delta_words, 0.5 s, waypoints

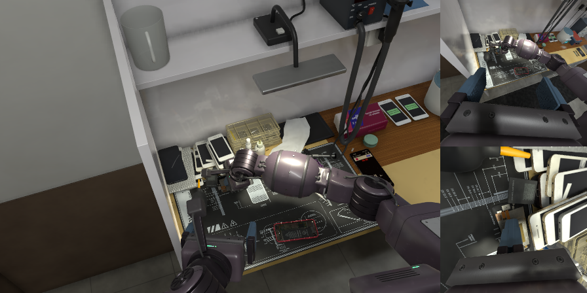R -41 1057 741, -29 91 29, -25 -37 90, 0. L -39 639 338, 17 50 85, 99 -8 -15, 94. Camera 1080, -5 76 64, 100 7 0

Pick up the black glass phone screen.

R down 8 tipaway 0 L right 0
